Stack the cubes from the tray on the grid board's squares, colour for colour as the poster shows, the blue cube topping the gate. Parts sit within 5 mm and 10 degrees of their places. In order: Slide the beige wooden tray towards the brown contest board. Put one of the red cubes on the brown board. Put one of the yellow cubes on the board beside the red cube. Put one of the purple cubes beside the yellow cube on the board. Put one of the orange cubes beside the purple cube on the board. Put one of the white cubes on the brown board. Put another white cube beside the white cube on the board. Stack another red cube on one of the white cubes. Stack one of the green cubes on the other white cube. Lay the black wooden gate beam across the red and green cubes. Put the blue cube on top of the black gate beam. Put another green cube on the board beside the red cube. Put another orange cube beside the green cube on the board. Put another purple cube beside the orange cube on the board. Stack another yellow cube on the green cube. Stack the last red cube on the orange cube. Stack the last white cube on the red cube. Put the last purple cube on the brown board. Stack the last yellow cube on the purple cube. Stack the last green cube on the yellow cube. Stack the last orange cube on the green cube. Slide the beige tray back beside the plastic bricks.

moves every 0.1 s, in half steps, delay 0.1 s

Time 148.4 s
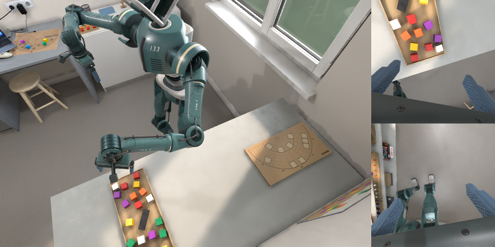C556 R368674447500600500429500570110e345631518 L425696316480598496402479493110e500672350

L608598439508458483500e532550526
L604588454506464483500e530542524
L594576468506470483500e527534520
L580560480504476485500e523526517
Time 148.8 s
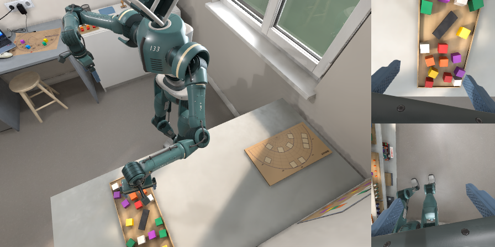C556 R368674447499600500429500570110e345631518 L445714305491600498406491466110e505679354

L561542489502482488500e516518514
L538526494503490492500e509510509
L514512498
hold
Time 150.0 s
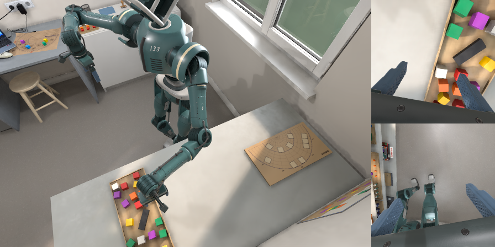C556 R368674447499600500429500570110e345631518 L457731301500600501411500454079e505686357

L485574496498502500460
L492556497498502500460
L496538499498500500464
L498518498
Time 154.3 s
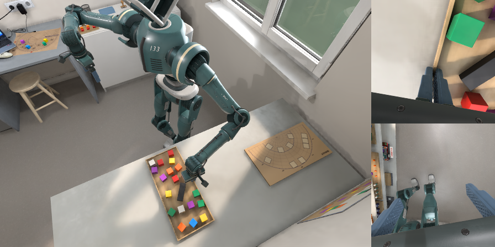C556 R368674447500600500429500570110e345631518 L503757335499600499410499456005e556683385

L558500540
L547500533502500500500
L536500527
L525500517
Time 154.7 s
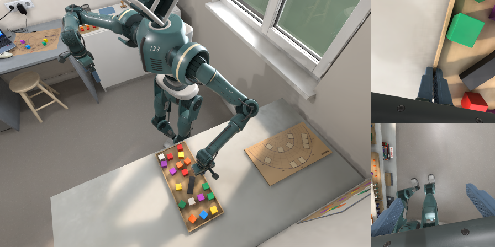C556 R368674447500600500429500570110e345631518 L513757342500600500410499456005e564678392

L514500510504500499500
L507500505
hold
hold
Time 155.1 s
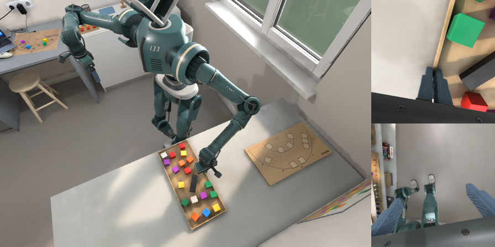C556 R368674447500600500429500570110e345631518 L515757343500600501410500457005e565677393

hold
B497501500
B488504500
B476509500
B463514500
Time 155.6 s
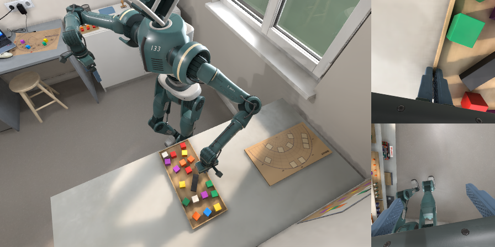C556 R372674449500600500429500570110e350631520 L519757345500600501410500457005e569677396

L505500503 B453518500
B446520500
B442521500
B441522500
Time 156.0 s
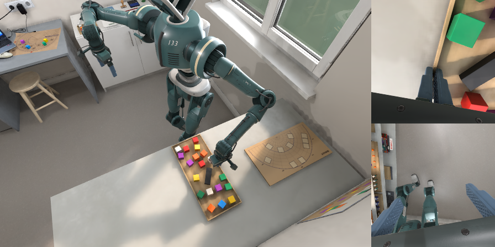C556 R394674460500600500429500570110e371631530 L541757355500600501410500457005e591677406

B444521500
B450519499
B458515499
B468512500
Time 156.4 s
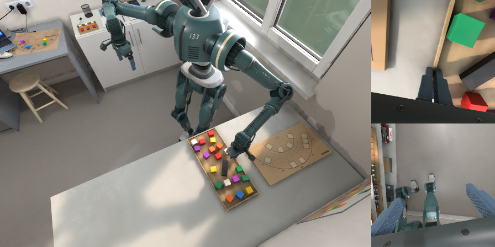C556 R413674469499600500429500570110e388631538 L561757365500600501410500457005e608677414

B480507500
hold
hold
L498500498502500500516 B500500500
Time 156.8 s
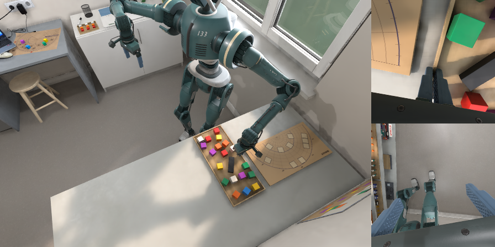C556 R420674472499600500429500570110e397631543 L568757368500600501410501457005e617677418

L498500498500500500500
hold
hold
hold
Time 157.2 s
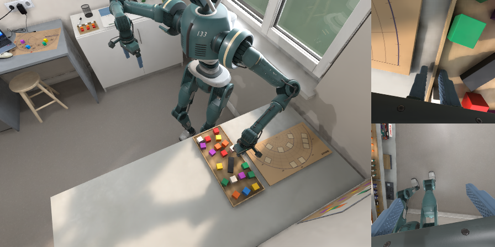C556 R420674472499600500429500570110e397631543 L568757368500600501410501457021e617677418

hold
hold
hold
hold
L500486500498500500500
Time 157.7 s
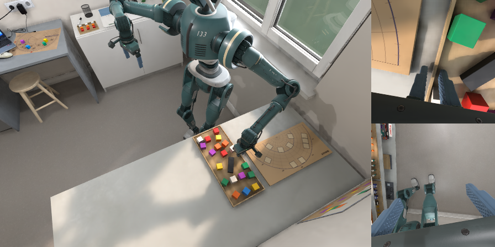C556 R420674472499600500429500570110e398631543 L568757368500600501410501457021e617677418

L496472499
L480456499
L458446500500498500500
L433454498500496500500
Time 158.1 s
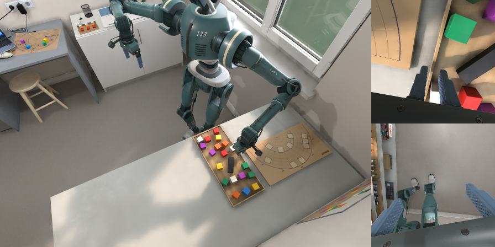C556 R420674472499600500429500570110e398631543 L565750368500600500410500457021e617675417

L419472500500494498522
L421488498
L431498498500496500500
L453508499
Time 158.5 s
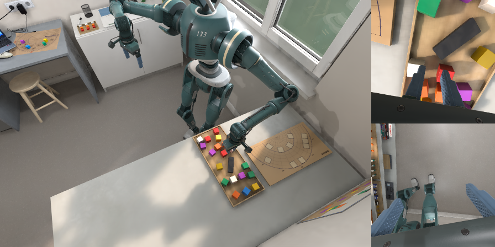C556 R420674472499600500429500570110e398631543 L550745368501600500411501454032e612678409

L474514502e482514490
L490512501e493504495
hold
hold
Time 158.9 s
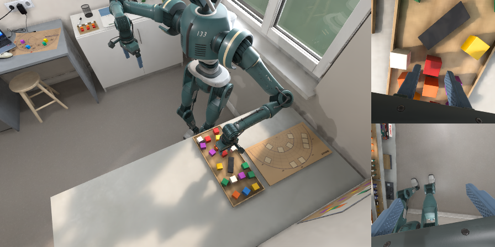C556 R420674472499600500429500570110e398631543 L544747368501600500412501453043e607681406

hold
L502508500
L504518499500502500500
L504530501
L502534500
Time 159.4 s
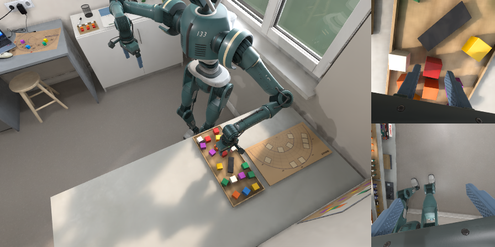C556 R420674472499600500429500570110e398631543 L544750368501600500412501453043e607682407

L500526500
L498516500
L500508500
hold
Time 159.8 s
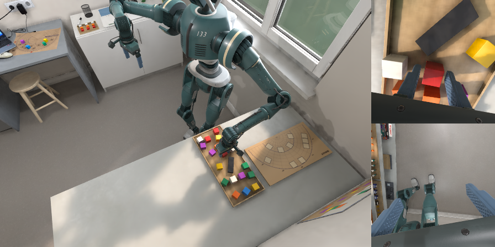C556 R420674472499600500429500570110e398631543 L544755368501600500412500453043e606684407

hold
L500500500500500500479
hold
hold
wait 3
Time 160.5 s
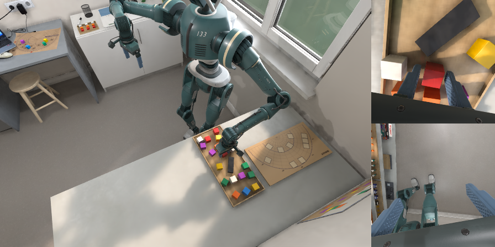C556 R420674472499600500429500570110e398631543 L544755368501600500412500453035e606684407

hold
hold
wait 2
L502484502500502500490
L508466503
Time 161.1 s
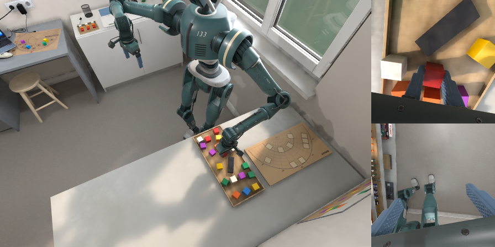C556 R420674472499600500429500570110e398631543 L544755368501600500412500453029e606684407

L531448507500504500500
L557442516500506500500
L578450523500510500500e560446548
L591466527502512500500e556468577
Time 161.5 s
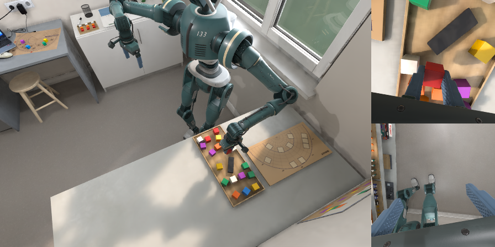C556 R420674472500600500429500570110e398631543 L551745369500600499410500456029e613675409

L601478527500512500500e545492600
L605486527500512498500e530520619
L607492529500512498500e510536624
L607498529500512498500e495538618
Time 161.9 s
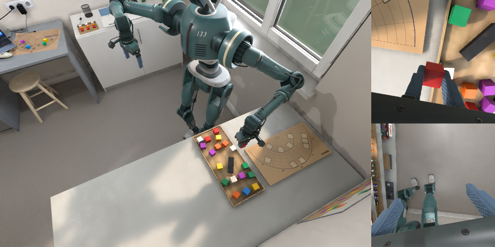C556 R420674472500600500429500570110e398631543 L574739376500600499406500466029e623675436

L610502530500512498500e484538608
L608504531502512498500e474538595
L608506531502512498500e467538580
L605508529500512498500e465536564
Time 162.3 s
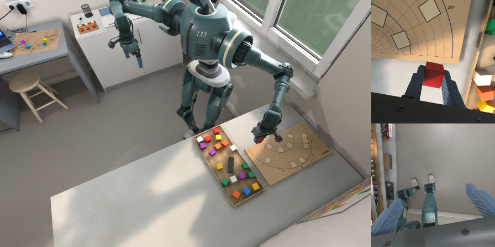C556 R420674472500600500429500570110e398631543 L597738382500600500403500474029e619683456

L606510531500512500500e471526551
L606512531502512500500e477518536
L606514531502512500500e487508524
L603516529500514498500e488508516
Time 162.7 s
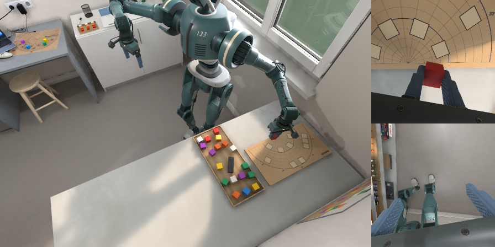C556 R420674472500600500429500570110e398631543 L620740388500600500401500483029e614686464

L603518529500512498500e496502511
L597522528500510498500e498502500
L582528524500510498500e495510493
L561532517500508498500e496510488
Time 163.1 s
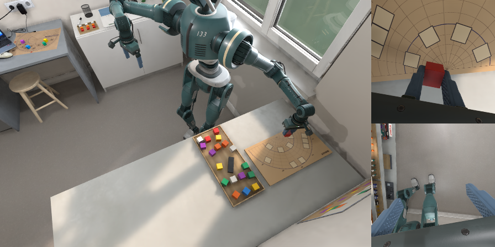C556 R420674472500600500429500570110e398631543 L641744394500600500400500492029e613687465

L536532511
L517526506500502500500
L504514501
hold
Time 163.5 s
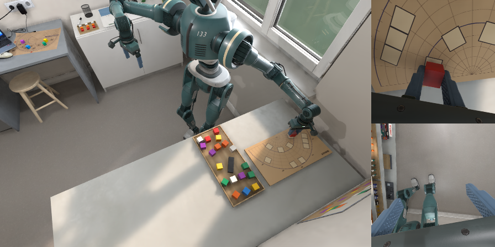C556 R420674472500600500429500570110e398631543 L648750397500600500400500495029e613688463

hold
hold
L500506500
L500510502
